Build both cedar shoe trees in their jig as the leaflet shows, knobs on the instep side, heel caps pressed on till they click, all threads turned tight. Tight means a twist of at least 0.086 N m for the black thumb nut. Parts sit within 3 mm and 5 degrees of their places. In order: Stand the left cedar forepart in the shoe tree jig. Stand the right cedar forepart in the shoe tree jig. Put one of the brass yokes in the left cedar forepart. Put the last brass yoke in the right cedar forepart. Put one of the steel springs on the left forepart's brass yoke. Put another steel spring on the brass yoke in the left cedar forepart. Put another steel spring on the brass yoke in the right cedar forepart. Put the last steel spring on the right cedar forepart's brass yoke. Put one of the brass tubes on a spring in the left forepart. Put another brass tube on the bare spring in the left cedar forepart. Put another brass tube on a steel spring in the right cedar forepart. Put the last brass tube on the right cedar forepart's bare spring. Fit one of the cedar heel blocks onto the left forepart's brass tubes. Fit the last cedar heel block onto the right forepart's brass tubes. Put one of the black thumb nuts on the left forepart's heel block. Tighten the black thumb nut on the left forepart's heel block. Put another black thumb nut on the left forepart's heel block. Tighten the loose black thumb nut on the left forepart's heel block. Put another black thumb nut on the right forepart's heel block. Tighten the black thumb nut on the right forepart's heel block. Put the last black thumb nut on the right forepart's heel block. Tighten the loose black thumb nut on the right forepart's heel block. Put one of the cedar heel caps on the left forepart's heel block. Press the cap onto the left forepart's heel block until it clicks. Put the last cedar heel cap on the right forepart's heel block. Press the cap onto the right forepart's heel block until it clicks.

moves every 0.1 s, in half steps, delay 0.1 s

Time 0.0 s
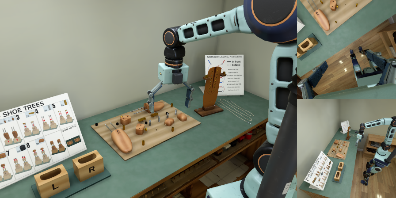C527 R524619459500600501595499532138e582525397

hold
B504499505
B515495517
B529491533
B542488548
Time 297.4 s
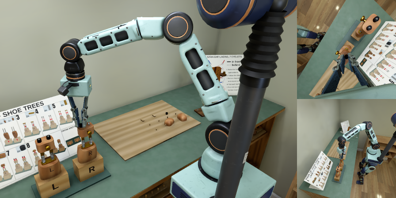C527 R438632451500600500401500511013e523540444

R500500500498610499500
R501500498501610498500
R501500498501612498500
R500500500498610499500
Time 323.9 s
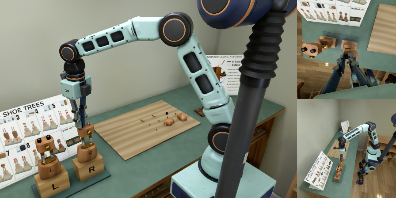C527 R438632451500600500552500585013e521538432

R500502500500580500500
R500502500500580500500
R500502500500578500500
R500502500501580498500
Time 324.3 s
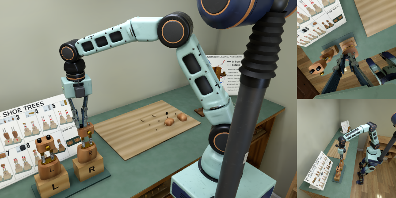C527 R438632451499600500591501540013e520537429

R500502500501580498500
R500502500500578500500
R500502500500558500500
R500502500498538499500
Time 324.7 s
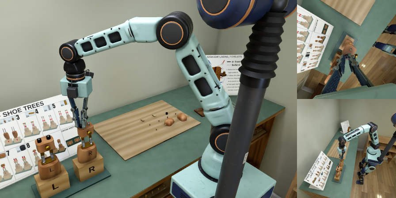C527 R438632451499600500598501480013e519537425

R500502500498528499500
R500500500500492500500
hold
hold
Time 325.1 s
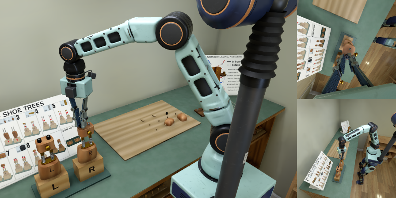C527 R438632451500600500598500478013e519537425

hold
hold
R500500500500510500500
R500500500500522500500
R500500500500528500500
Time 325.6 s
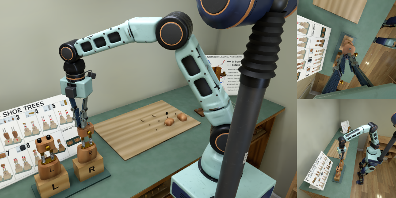C527 R438632451500600500596500473013e519537425

R500500500500528500500
R500500500500522500500
R500500500500516500500
hold
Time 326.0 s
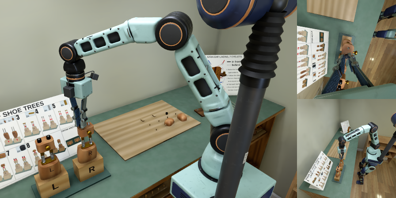C527 R438632451499600500590501456013e519537424

hold
R500500500500502500510
R500500500500502500507
hold
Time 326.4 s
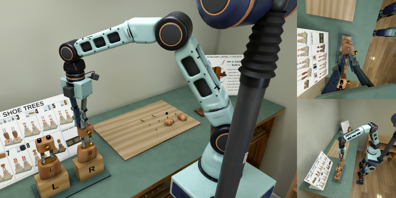C527 R438632451499600500589501454021e519537424

hold
R500498500
R500488500
R502476501500500500506
R507464510
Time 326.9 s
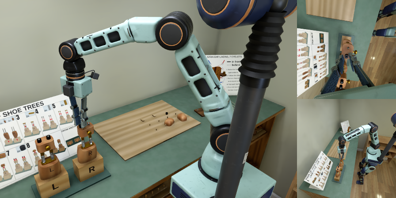C527 R438629451499600500589500454021e519537424

R517460525500498500500
R535476548500496500500
R549498568500492500500
R562516588500486500500
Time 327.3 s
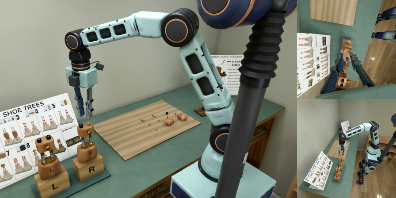C527 R445624461499600500590501457027e524534426

R569526595500482500500
R571530596501476498500
R570532598501470498500
R568534597500466500500
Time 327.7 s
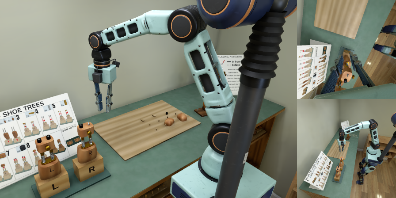C527 R459630479500600500596500472027e528534431

R568534597502464501500
R571534599503462500500
R573534597501460498500
R570536598502460501500
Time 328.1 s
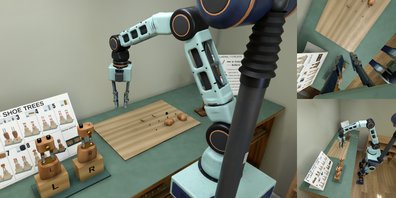C527 R476638503500600500600500503027e532536443

R570536598502462501500
R570536598503462500500
R570536598503460500500
R568538597500462500500
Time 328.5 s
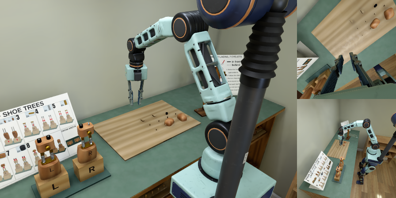C527 R490645522499600500596501529027e534540453

R570538598500462500500
R570540598503460500500
R569540595504462501500
R568542594503464500500
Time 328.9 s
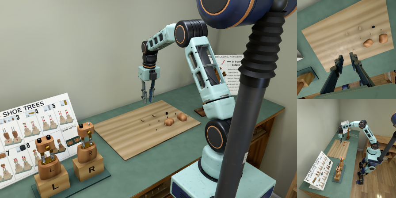C527 R507655546500600499581501558027e539551472

R568546597502462501500
R567548595502466501500
R568550594503472500500
R565554591503478500500
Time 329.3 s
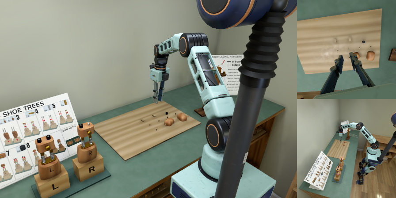C527 R522666567500600499564501577027e546568488

R559556585502484501500
R553558570502490501500
R538556553
R519542531503498500500
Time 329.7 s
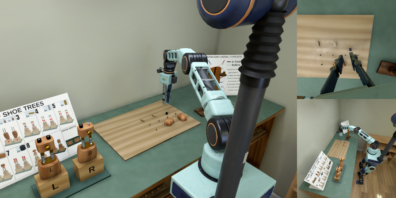C527 R534678582499600498557502582027e551591498

R507528515
R501514506503500500500
hold
hold
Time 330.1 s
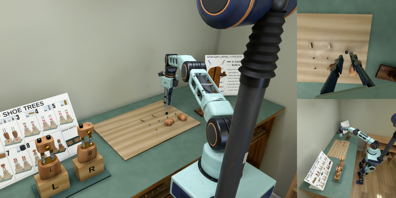C527 R535682584500600500557501582026e551596500

hold
R500500500
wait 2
R500512500
R500528500
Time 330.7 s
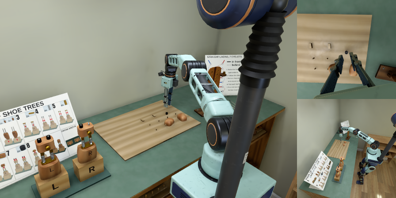C527 R535682584500600500557500582027e551596500

R501550498
R501560498
R501552498
R499534502
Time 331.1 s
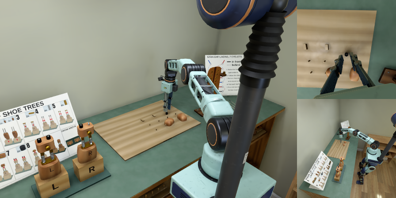C527 R535691584500600499557501582027e551600500

R500516500
hold
hold
hold
